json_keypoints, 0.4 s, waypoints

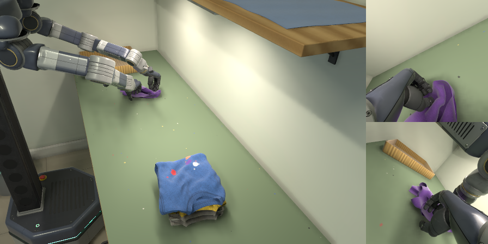R 505 71 802, 10 30 -95, 32 89 31, 29, tips 15 25 125, 21 69 125, 4 69 125, -12 70 121, -28 72 110. L 640 111 798, -2 -1 -100, -90 -43 2, 10, tips 14 -30 125, 21 -53 126, 4 -56 126, -12 -56 122, -27 -59 109. Base. Camera 336 -1324 1563, 26 79 -56, 95 -30 1
{"right": {"points": [492.3, 35.9, 916.1, 496.8, 49.4, 794.5, 512.6, 93.2, 809.8], "thumb": [14.8, 25.3, 124.5], "index": [21.1, 69.1, 125.4], "middle": [4.3, 69.3, 125.0], "ring": [-12.4, 69.6, 121.4], "little": [-27.9, 71.7, 109.5]}, "left": {"points": [641.8, 112.2, 917.7, 626.2, 104.8, 798.1, 653.0, 117.5, 797.5], "thumb": [14.0, -30.0, 125.5], "index": [21.2, -53.5, 126.2], "middle": [3.7, -56.0, 126.0], "ring": [-12.2, -56.3, 121.6], "little": [-27.4, -58.6, 109.3]}, "base": [0.0, 0.0, 0.000]}

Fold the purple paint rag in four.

{"right": {"points": [496.3, 47.2, 917.8, 494.5, 42.3, 795.3, 511.2, 88.5, 803.3], "thumb": [14.8, 24.3, 124.7], "index": [21.1, 69.6, 126.1], "little": [-27.8, 71.6, 109.5]}, "left": {"points": [641.1, 112.1, 915.9, 632.3, 108.1, 795.9, 650.4, 116.6, 795.9], "thumb": [15.0, -31.0, 125.0], "index": [21.2, -46.5, 124.2], "middle": [3.7, -48.2, 125.7], "ring": [-12.2, -48.3, 121.7], "little": [-27.8, -50.5, 109.3]}, "base": [0.1, -0.1, 0.000]}
